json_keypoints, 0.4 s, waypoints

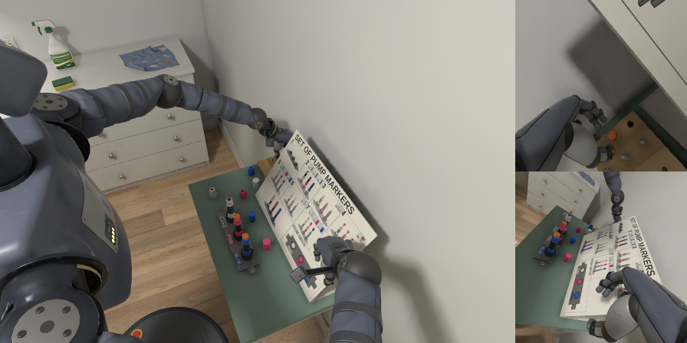R 517 -157 204, 1 0 -100, 34 94 0, 45, tips 15 16 124, 23 77 125, 6 77 125, -10 40 66, -22 40 60. L 687 344 62, 2 0 -100, -98 17 -2, 36, tips 16 -20 125, 24 -73 125, 7 -68 124, -10 -40 66, -21 -39 59. Camera 243 -423 929, 26 63 -73, 91 -41 -3
{"right": {"points": [515.8, -157.1, 323.9, 505.5, -188.0, 203.8, 527.8, -126.4, 203.9], "thumb": [14.9, 16.3, 124.2], "index": [23.5, 76.7, 125.3], "middle": [6.4, 76.8, 125.4], "ring": [-9.6, 40.4, 65.5], "little": [-21.6, 39.5, 59.5]}, "left": {"points": [684.8, 343.5, 181.9, 659.9, 348.9, 61.4, 714.8, 339.1, 62.5], "thumb": [15.5, -19.9, 124.9], "index": [23.6, -73.4, 125.0], "middle": [6.8, -67.8, 124.3], "ring": [-9.7, -40.4, 66.0], "little": [-21.1, -38.9, 59.2]}}

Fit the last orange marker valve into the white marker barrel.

{"right": {"points": [518.6, -157.6, 322.8, 507.9, -188.5, 202.8, 530.2, -126.9, 202.8], "thumb": [15.0, 16.4, 124.3], "index": [23.9, 76.5, 125.3], "middle": [6.4, 76.7, 125.3], "ring": [-9.6, 40.4, 65.2], "little": [-21.2, 39.5, 58.9]}, "left": {"points": [693.6, 337.7, 157.3, 673.1, 341.3, 37.4, 713.5, 334.2, 37.2], "thumb": [14.7, -28.0, 124.2], "index": [23.6, -66.8, 125.0], "middle": [6.6, -59.0, 124.7], "ring": [-9.8, -40.6, 65.3], "little": [-20.7, -38.9, 59.2]}}
